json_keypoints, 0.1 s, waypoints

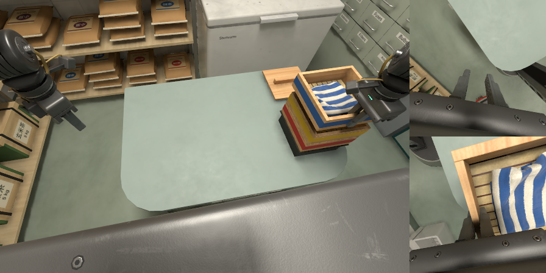R 345 -491 226, 0 0 -100, 100 -1 0, 10. L 460 280 261, 0 -1 -100, -76 -64 0, 31. Camera 115 -13 687, 48 -9 -87, -18 -98 0
{"right": {"points": [345.1, -490.9, 345.8, 330.6, -490.9, 225.7, 360.4, -491.2, 225.8]}, "left": {"points": [459.5, 281.1, 381.3, 440.4, 263.4, 261.4, 479.4, 296.4, 261.2]}}

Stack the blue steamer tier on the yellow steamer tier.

{"right": {"points": [339.3, -499.8, 341.0, 330.5, -500.0, 220.9, 350.5, -500.2, 221.1]}, "left": {"points": [459.6, 281.7, 381.1, 440.5, 263.9, 261.2, 479.4, 296.9, 261.0]}}
